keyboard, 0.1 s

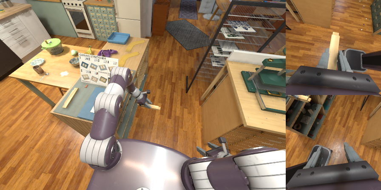R 359 714 144, -16 82 55, 96 -1 29, 66. L 55 801 482, 63 77 -15, -23 1 -97, 29. Base. Camera 929, 0 81 59, 100 0 0

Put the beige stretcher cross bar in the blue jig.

L> x29 B -6 0 0.0
